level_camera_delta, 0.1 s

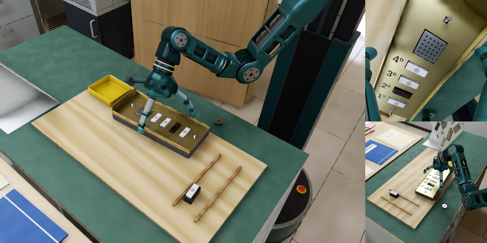R -39 691 735, 0 100 0, 55 0 84, 148, tips 0 -101 142, 86 50 142, -87 50 142. Base. Camera 1591, 3 70 71, 100 -4 0

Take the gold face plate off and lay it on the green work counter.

R500502500500500500500t500500500i500500500m500500500 B500500500
